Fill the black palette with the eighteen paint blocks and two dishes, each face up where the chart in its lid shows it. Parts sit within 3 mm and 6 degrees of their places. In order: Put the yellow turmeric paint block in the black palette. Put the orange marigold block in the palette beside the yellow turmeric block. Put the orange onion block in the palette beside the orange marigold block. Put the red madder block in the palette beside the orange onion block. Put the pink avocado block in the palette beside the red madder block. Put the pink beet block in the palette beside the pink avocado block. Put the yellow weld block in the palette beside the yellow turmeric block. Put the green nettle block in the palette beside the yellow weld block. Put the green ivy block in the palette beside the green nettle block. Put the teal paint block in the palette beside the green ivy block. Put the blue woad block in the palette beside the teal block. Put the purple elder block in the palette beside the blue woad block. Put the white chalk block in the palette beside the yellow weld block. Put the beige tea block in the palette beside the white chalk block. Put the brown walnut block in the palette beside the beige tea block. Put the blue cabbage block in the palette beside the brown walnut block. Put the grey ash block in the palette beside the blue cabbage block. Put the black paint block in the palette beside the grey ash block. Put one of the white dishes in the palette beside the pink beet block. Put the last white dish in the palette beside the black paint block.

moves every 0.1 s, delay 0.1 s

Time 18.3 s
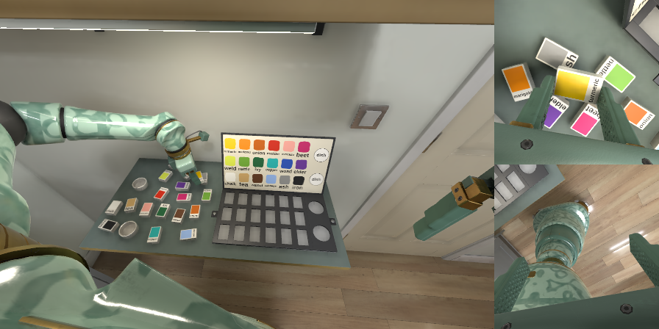C546 R569559268500600500591499458110e627525232 L459627356516599507533501406047e393544315 E524546

L555500473499525499500
L545500478500522499500
L533503484500518499500
L519509491500511499500
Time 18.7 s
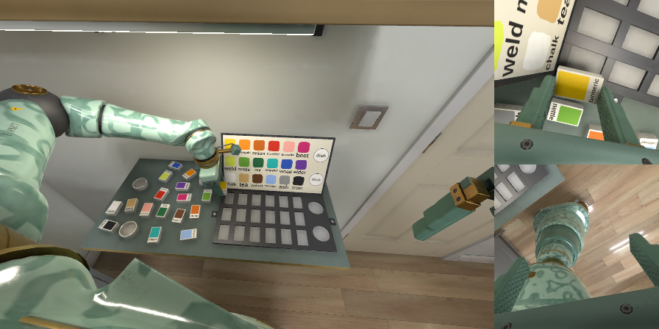C546 R569560268500600500591499458110e626525232 L480627346517598500499500400047e406544325 E524546

L508514496500505500500
L502514498500502500500
L500510499
L500505500
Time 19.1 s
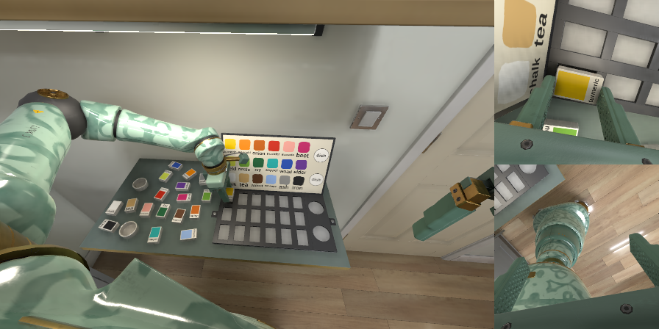C546 R569559268500600500591500458110e627525232 L484633344518598499492500400047e412547327 E524546

hold
hold
hold
L499502500
L498504501500499500500
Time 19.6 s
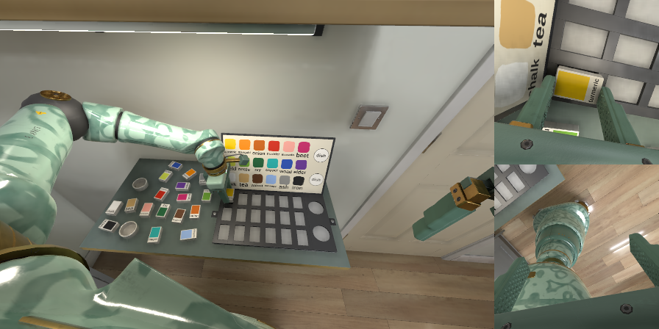C546 R569559268500600500591500458110e627525232 L484634345518598499492500400047e412548327 E524546

L499506501
L500507500
L500507499
L499506499
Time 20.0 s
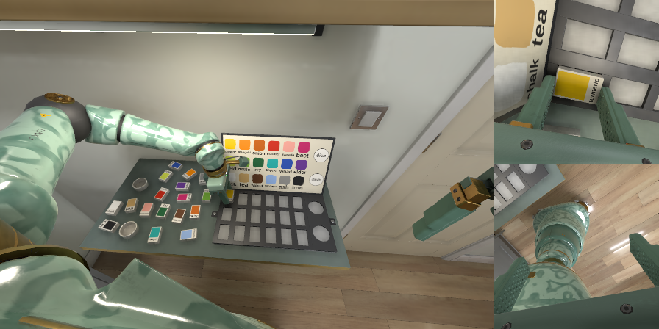C546 R569559268500600500591500458110e627525232 L484637345518598499493500400047e412549327 E524546

hold
hold
hold
L500500499500500500510
L500500499500500500505
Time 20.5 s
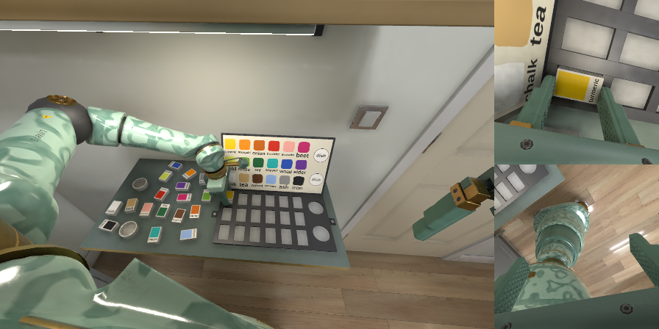C546 R569559268500600500591500458110e627525232 L484638345518598499493500400047e413550327 E524546

hold
hold
L500496501
L500489500
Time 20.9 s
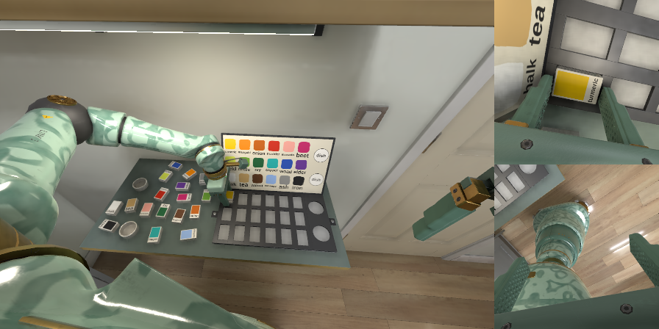C546 R569559268500600500591500458110e627525232 L484638345517598499493500400052e413550327 E524546

L496482501500502500500
L488476502500505501500e490482497
L477477506500510503507e485481494
L465485512501515505500
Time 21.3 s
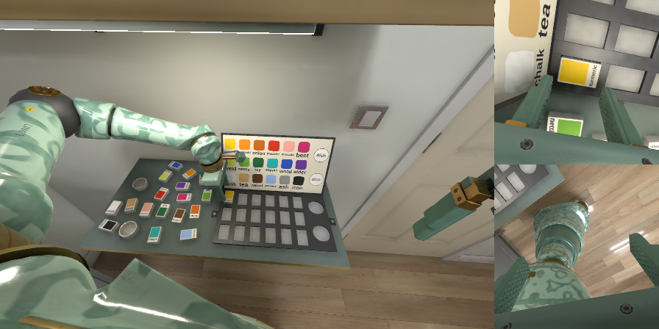C546 R569559268500600500591500458110e627525232 L480629346517599499488501401052e410546326 E524546

L456493520501519505500
L451498527501521506500
L450500534502521506500
L453502539502521506500
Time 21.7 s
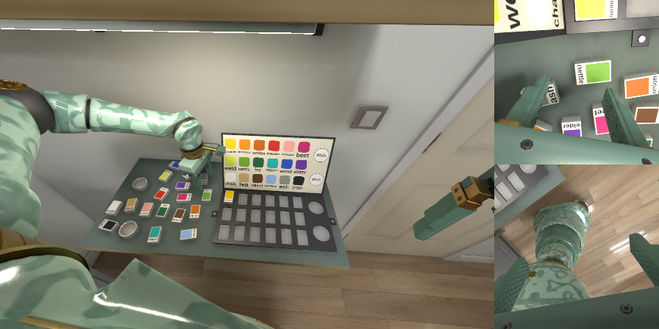C546 R569559268500600500591500458110e627525232 L462627355509600497461500408059e403541322 E524546

L459505538502520505500
L468510533503518504500
L478512524503514504500
L488510514502509503500
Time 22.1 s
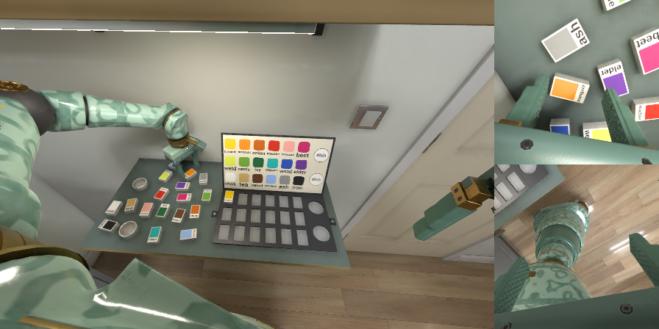C546 R569559268500600500591500458110e627525232 L446630370502600498438500422059e402542322 E524546

L495507506
hold
L500500501501501500500
hold
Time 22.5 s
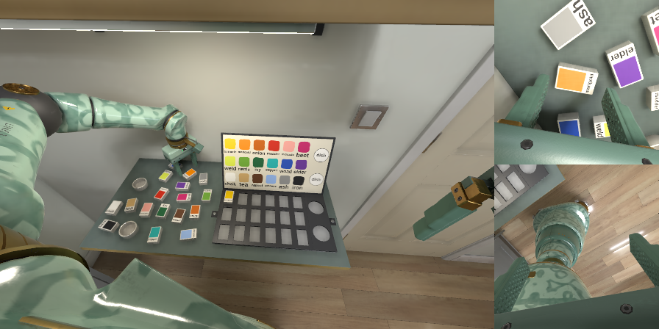C546 R569559268500600500591500458110e627525232 L444632373500600499433500425059e404543323 E524546

hold
L500506499500498500500
L499513499
L499515499500498500500e505505503
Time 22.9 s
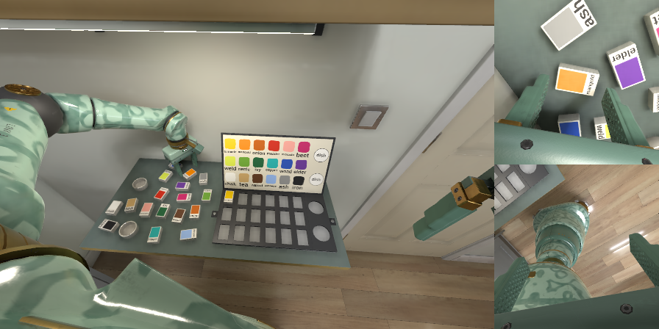C546 R569559268500600500591500458110e627525232 L444634373500600500434500425059e404544323 E524546

L500513500e506502503
L501508500e504503502
L500504499
hold
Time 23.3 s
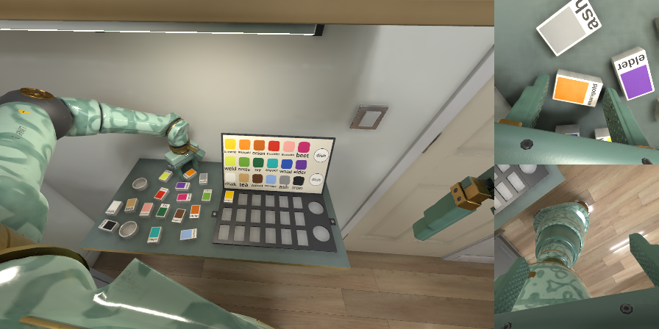C546 R569559268500600500591500458110e627524232 L444639373500600500435500424059e406546324 E524546

L500500500
hold
L500499500500500500460
L500499500500500500460
L500499500500500500460
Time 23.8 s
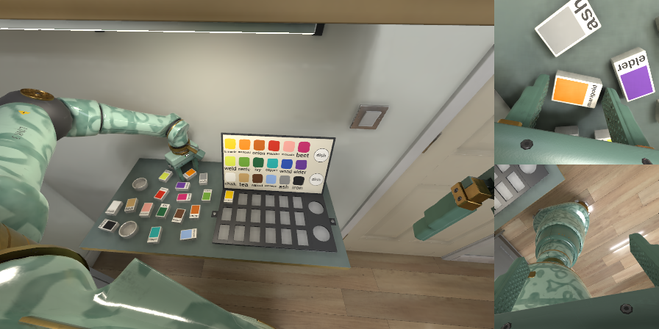C546 R569559268500600500591500458110e627525232 L444639373500600500435500424051e406546324 E524546

L500500500500500500490
L500500500500500500490
L500500499500500500490
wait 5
L499493500
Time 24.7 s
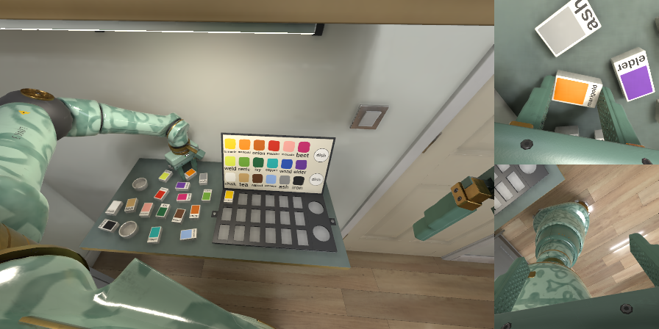C546 R569559268500600500591500458110e627525232 L444639373500600500435500424047e406546324 E524546

L500485500
L502476497501499500500
L506473492500497500500
L513478483500493500500
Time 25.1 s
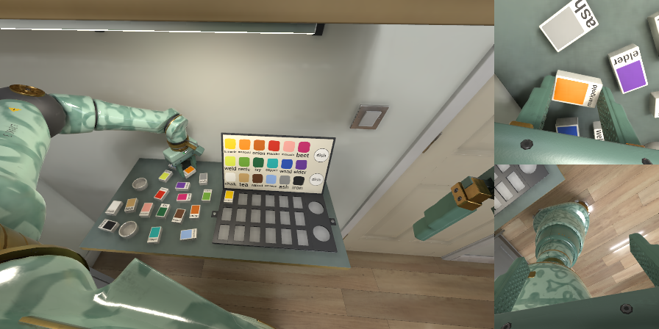C546 R569559268500600500591500458110e627525232 L445633372500600500435500424047e404543323 E524546

L520487474500489500500
L529494465500487500500
L536497460499486499500
L542499460499485499500e512498508
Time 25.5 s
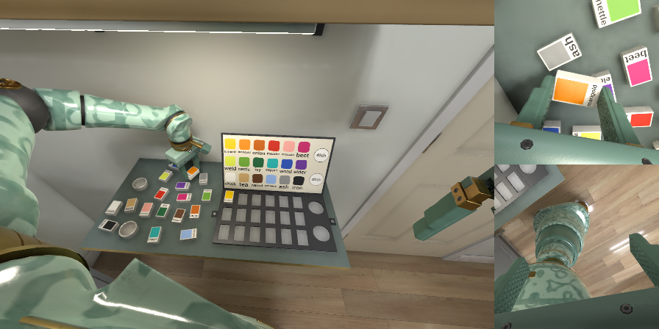C546 R569559268500600500591500458110e627525232 L452627362500600501447501415047e401540321 E524546

L545499465500485500500
L549499470500485500500
L551500476499485499500
L553500484499485499500
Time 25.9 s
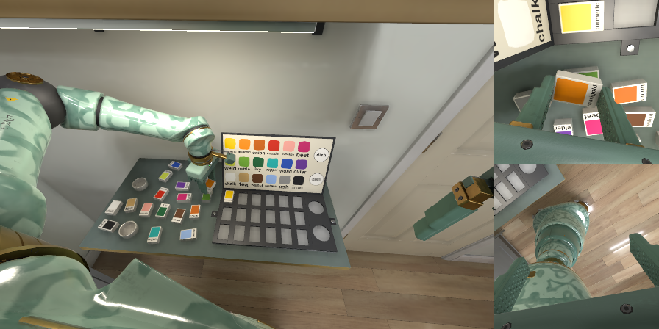C546 R569559268500600500591499458110e626524232 L471626347500600501466501406047e409540326 E524546

L551500493500486499500
L543502500500487500500
L533505503500489500500
L518512503500494499500e520506504
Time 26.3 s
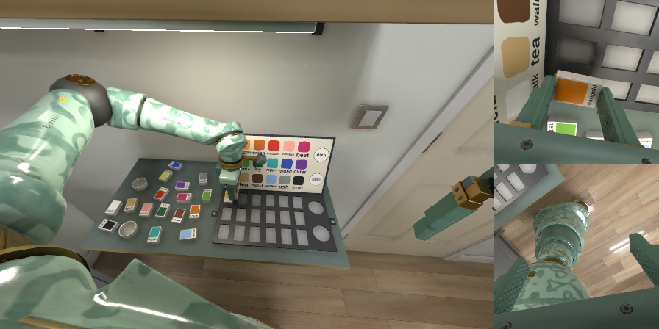C546 R569559268500600500591499458110e626524232 L492627343500600500487500401047e426543332 E524546

L507517502500497499500e510508501
L501516501
L500511500
hold
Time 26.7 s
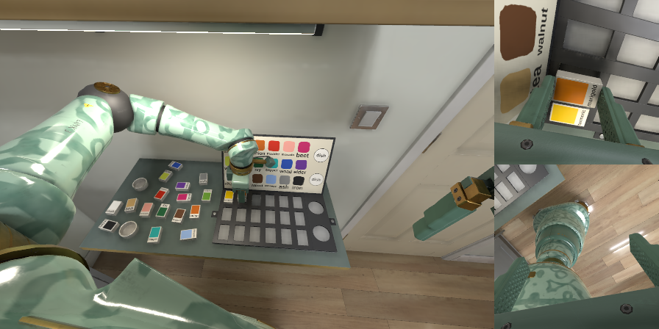C546 R569559268500600500591500458110e627525232 L497633344500600500493500400047e432547333 E524546

hold
hold
hold
L500501500501500500500
L501503499
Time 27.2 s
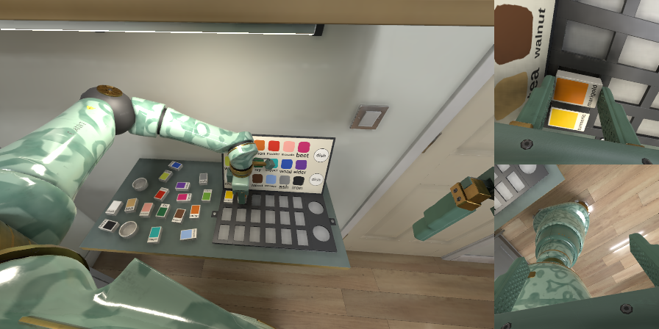C546 R569559268500600500591500458110e627525232 L497635344500600500493500400047e432548333 E524546

L500505499
L500506499
L500506499
L500504500
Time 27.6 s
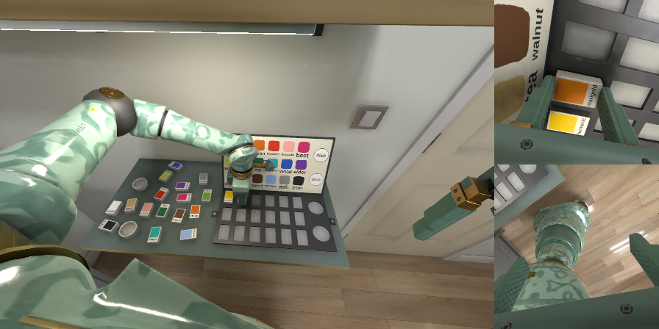C546 R569559268500600500591500458110e627525232 L497637344500600501493501400047e433550333 E524546

hold
hold
hold
L500501499500500500510
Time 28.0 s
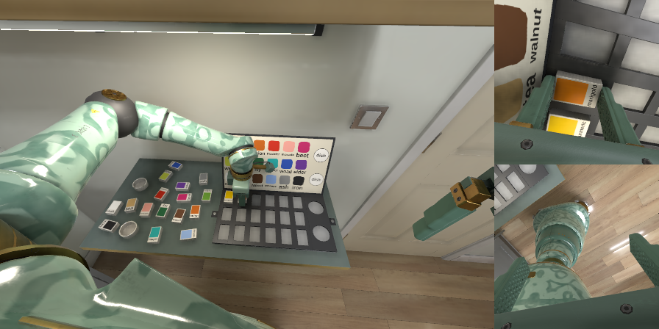C546 R569559268500600500591500458110e627525232 L497638344500600501493501400047e433550333 E524546

L500501499500500500505
hold
hold
L500496500
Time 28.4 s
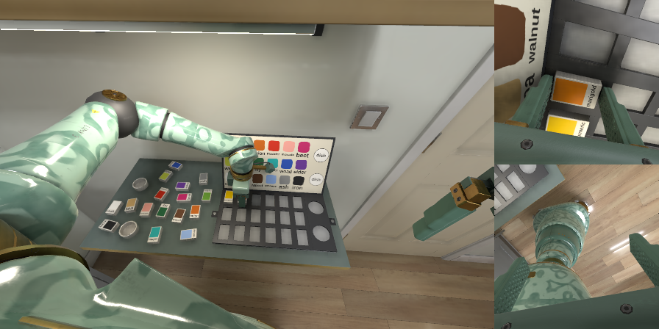C546 R569559268500600500591500458110e627525232 L497638344500600501493501400052e433550333 E524546

L500488500
L495481498
L488475496500499500500
L474477491500498500507
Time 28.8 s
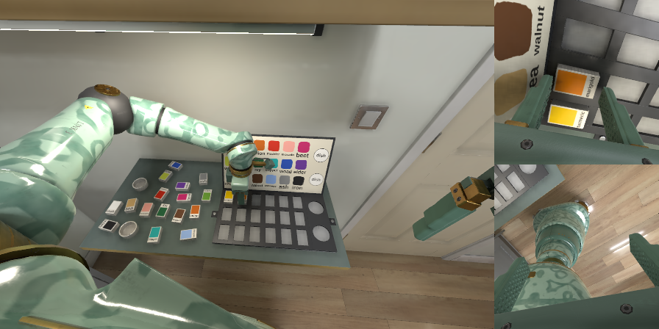C546 R569559268500600500591500458110e626525232 L496633343500600501493501400052e432548333 E524546

L460485486500496500500
L447492482500495500500
L440498479499495500500
L442504479499495500500e449498472
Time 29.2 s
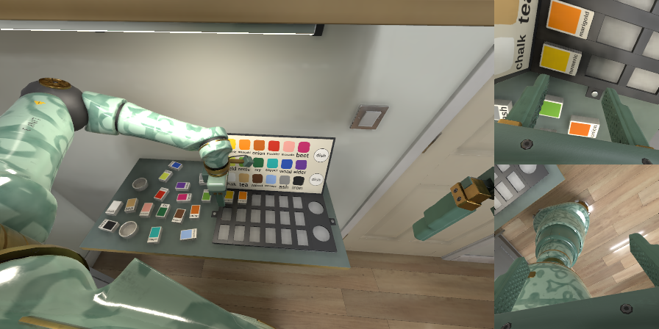C546 R569559268500600500591500458110e627525232 L478627338501600501499501400059e415543329 E524546

L451509482499496501500e457501473
L466511487500497501500e471506479
L480510492500498501500e483509486
L491507497e493505494
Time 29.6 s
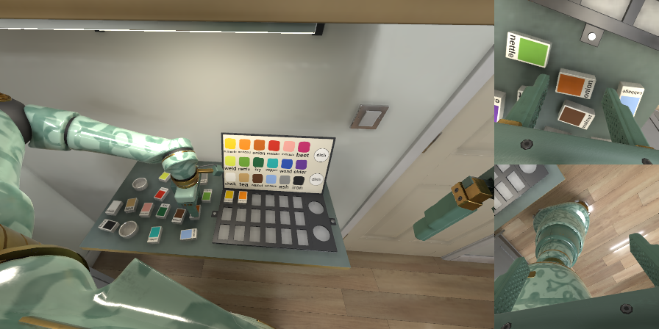C546 R569559268500600500591500458110e627525232 L459631331500600501504501400059e396544318 E524546

hold
hold
hold
L498507500
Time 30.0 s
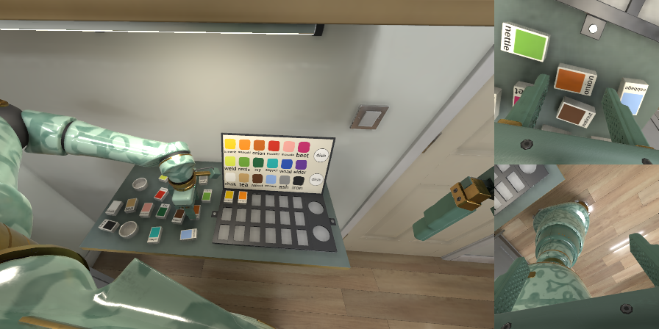C546 R569559268500600500591500458110e627525232 L458632331500600501505501400059e394545316 E524546

L497514500499501500500
L498516500
L499514500
L499509500
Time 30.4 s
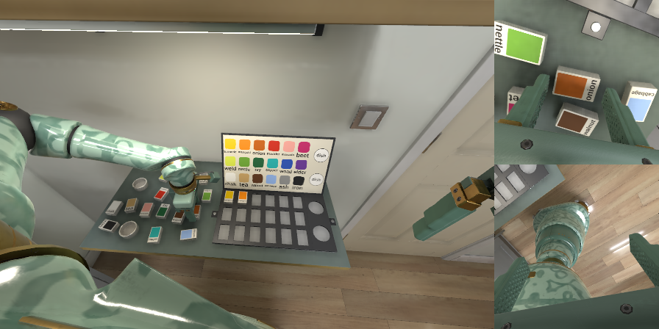C546 R569559268500600500591500458110e627525232 L457638331500600500504500400059e395547317 E524546

L500504499
hold
L500500500
L500500500500500500460
